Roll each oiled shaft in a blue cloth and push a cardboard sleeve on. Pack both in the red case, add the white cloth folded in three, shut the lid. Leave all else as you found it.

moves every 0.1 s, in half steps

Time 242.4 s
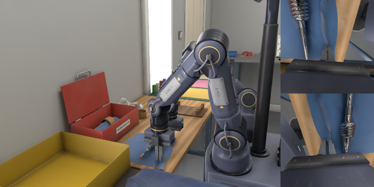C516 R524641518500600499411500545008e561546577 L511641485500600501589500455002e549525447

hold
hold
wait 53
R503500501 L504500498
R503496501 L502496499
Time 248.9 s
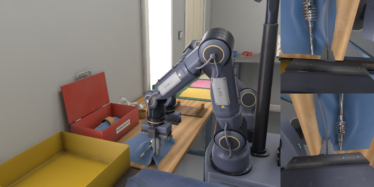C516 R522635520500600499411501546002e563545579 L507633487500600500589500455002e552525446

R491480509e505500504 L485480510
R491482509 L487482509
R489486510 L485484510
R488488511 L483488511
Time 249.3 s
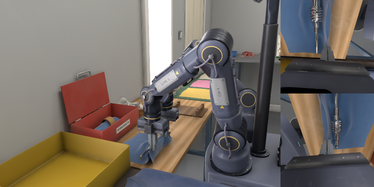C516 R519631522500600499411501546002e564545580 L504630489500600500589500455002e551525446

R486490512 L481490510
R486492512 L481492510
R486492512 L480494513
R486494512 L480496513
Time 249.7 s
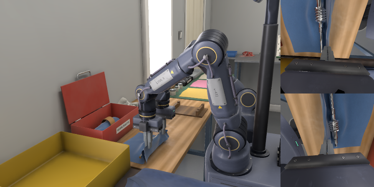C516 R516630524500600499411501546002e563545581 L500629491500600500589500455002e548526448

R483496511 L480498513
R483498511 L478500514
R483500511 L478502514
R481500512501500502500 L477502512
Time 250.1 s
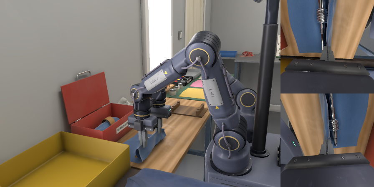C516 R512630526500600499411501546002e562547582 L494629494500600500589500455002e543527450

R483500511 L479504511
R485500510 L481504510
R488504511 L483506511
R489504510 L487508509
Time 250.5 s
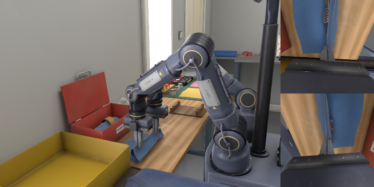C516 R508630529500600500411500546002e561548582 L490631496500600500589500455002e539528453

R490504507 L489506508
R492502506 L489504506
R494502505 L493502504
R497500504 L496502502
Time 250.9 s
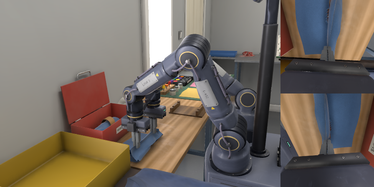C516 R506631530500600499411500546002e560549582 L487632497500600500589500455002e537529454

L499500503
hold
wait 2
R501500502
R499500503 L500500500
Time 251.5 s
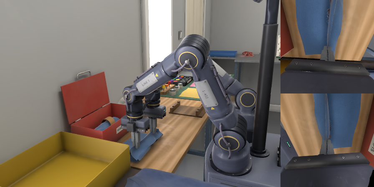C516 R506631530500600499411500546002e560549582 L487632497500600500589500455002e536529454

R496500505 L496500502
R494498505 L494500505
R492500506 L492500506
R492500506 L492502506
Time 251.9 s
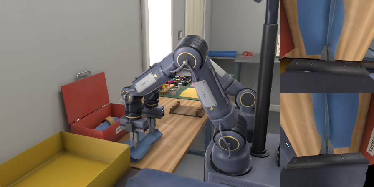C516 R504631531500600499411500546002e559550582 L485632498500600500589500455002e535530455

R490500507 L489502506
R490500507 L489500506
R491500509 L490500507
R491500509 L490500507
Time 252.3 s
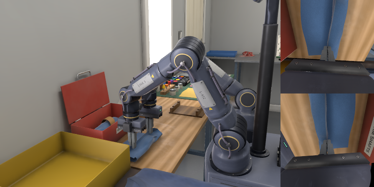C516 R502632532500600499411500546002e558551582 L483633499500600500589500455002e533531456

R490500507 L490502507
R490502507 L489502506
R490502507 L489502506
R490504507 L489500506
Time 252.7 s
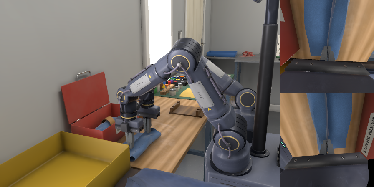C516 R499632533500600499411500546002e557552582 L480633500500600500589500455002e530532457

R492504506 L490500507
R492502506 L492502506
R492502506 L491500505
R494502505 L493500504
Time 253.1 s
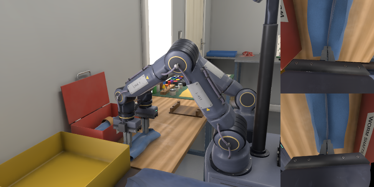C516 R497633535500600499411500546002e556553582 L478634502500600500589500455002e529533459

R496502505 L495500503
hold
L501498502
hold
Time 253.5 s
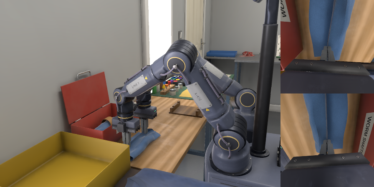C516 R496633535500600499411500546002e556554582 L477634502500600500589500455002e528533459

hold
hold
R503498501500500500510 L502500499498500501510
R501498502500500500504 L500500500498500501504
R501500502500500500507 L501498502500500500507
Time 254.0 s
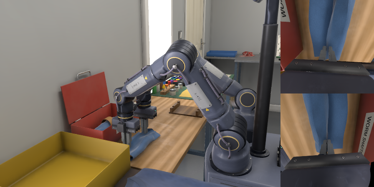C516 R496633535500600499411500546002e556554582 L477634502500600500589500455012e528534459

R498500501 L501498502
R498500501500500500513 L499498503500500500504
L499500503
R499500503500498500520 L499500503500500500509
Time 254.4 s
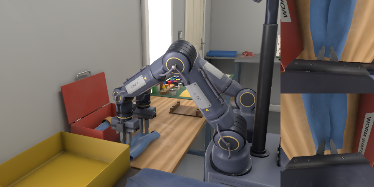C516 R495634535500600499411500546023e555554582 L476635503500600500589500455023e527534460

R497498504 L499500503
R496498505500500500507 L496498502500500500507
R496498505 L495496503
R494496505500500500507 L494494505501500502506
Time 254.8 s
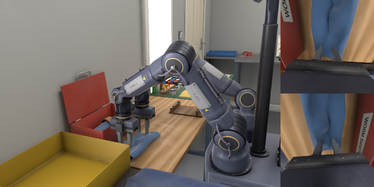C516 R494634536500600499411501546038e555555582 L475634503500600500589500455038e526534460

R490492507 L492490506
R489490508500500500506 L490488507500500500506
R486492507 L490488507
R488490506501500502505 L492488506500500500507
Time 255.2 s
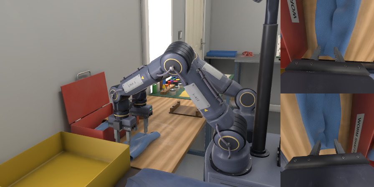C516 R491632538500600499411501546045e554556581 L473633504500600500589500455044e526535461

R491488505 L495486503
R498484501e497504504 L499484498500500500507
R504482495 L505482493
R510480493500500500504 L511480490498500501506
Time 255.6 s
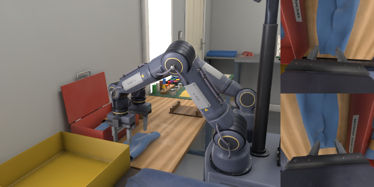C516 R490629538500600500411500545054e554556581 L472629504500600500589500455064e526534460

R513478491 L516480487
R513478491 L514482488500500500504
R511482492 L512484489
R510486493 L511486492
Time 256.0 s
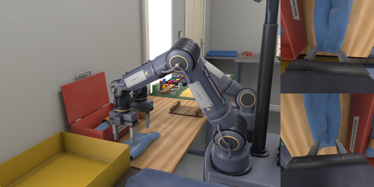C516 R492625535500600500411500545054e555554581 L475626501500600500589500455068e530532458

R509488495 L510490493
R506492499500500500503 L505494497
hold
L503496501501500502503
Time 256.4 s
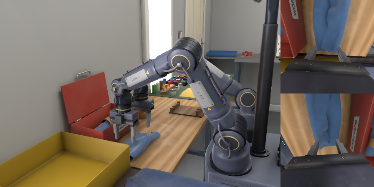C516 R493624535500600500411500545057e556553580 L475625500500600500589500455068e531531457

hold
L502498499
hold
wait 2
R504500495501500502500 L504500500
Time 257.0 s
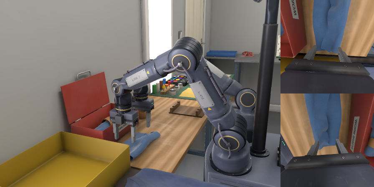C516 R493624535500600500411500545057e556553580 L475625500500600500589500455071e531531457

R504502491503500505500 L504500500500500500506
R506502486505500509500 L505502497
R508504480505500513500 L507504496500500500513
R511504474507500517500 L508506494
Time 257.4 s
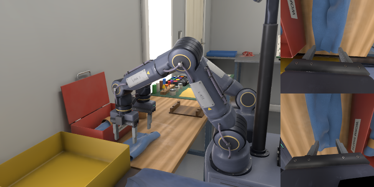C516 R494625532494600503411494545057e557551579 L476626500500600500589500455083e532531457

R512506471509500518500 L510506493500500500507
R513506468510500519500 L510506493
R513508468510500519500 L511506494500500500507
R511506469510500519500 L511506494
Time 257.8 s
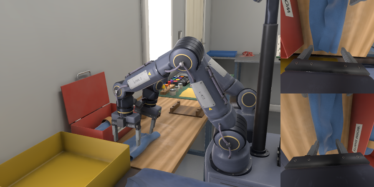C516 R496626527482598509413480545057e560546574 L477627498500600500589500455096e532531456

R510506472509500518500 L508506494498500501504
R509506475508500516500 L506510495
R509510477507500514500 L507514496500500500500
R504512487506500511500 L505518497
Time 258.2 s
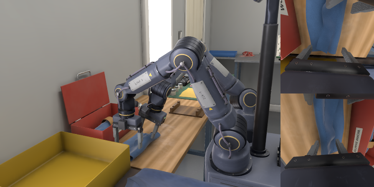C516 R498629520470594516416466543057e561544568 L479630497500600500589500455101e532531456

R501516493504500507497 L504520500
R497518499 L503522501
R498518501 L503524501
R497518504 L502522499
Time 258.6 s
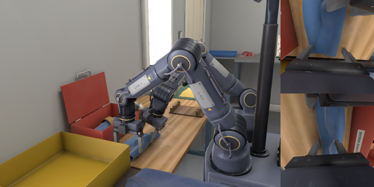C516 R497633519467593517417462542054e560544565 L479635497500600500589500455101e530532457

R498518505 L503520501
R497514504 L503518501
R497512504 L503514501
R499510503 L502510499
